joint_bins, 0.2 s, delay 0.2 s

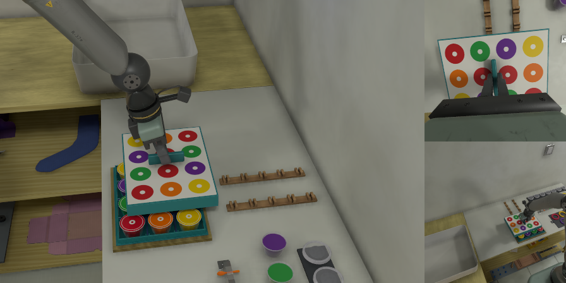R joints -3 23 -1 120 0 22 2, 527 17 106, 25 1 -97, 0 -100 0, 9. Torso joints 500. Camera 471 -909 843, 14 79 -60, 99 -17 1

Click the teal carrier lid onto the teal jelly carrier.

131 132 129 131 129 121 125 0 128
